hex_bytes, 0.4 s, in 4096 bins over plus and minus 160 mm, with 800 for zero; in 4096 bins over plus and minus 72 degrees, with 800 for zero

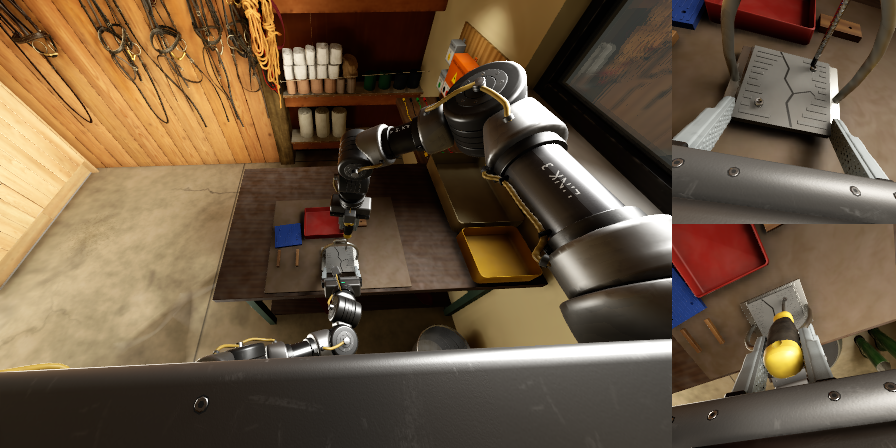R 40 613 417, -2 100 1, 99 2 -11, 32. L 17 784 338, -4 57 82, 100 0 5, 101. Base. Head -2 55. Camera 819, 0 82 57, 100 0 0

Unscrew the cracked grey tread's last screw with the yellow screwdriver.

8108377FF8017FD259FF38008008008008008002B9800800800800800
